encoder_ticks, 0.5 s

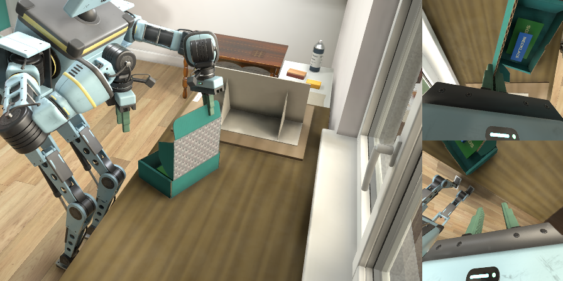R joints 110 54 -58 119 100 -115 15, 421 -265 307, 1 1 -100, 78 -62 0, 40. L joints 112 6 -66 74 68 -100 -46, 595 -10 270, 23 -8 -97, -92 31 -25, 2. Torso joints 398. Base. Camera 1047 -1182 1002, -29 78 -56, 92 39 7
3305,2662,1393,3402,3183,742,2213,40,3323,2113,1292,2893,2817,905,1524,2,398,0,0,2048

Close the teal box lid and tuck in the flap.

3337,2631,1342,3370,3177,761,2192,60,3253,2228,1260,3176,2620,1031,1665,0,398,0,0,2048
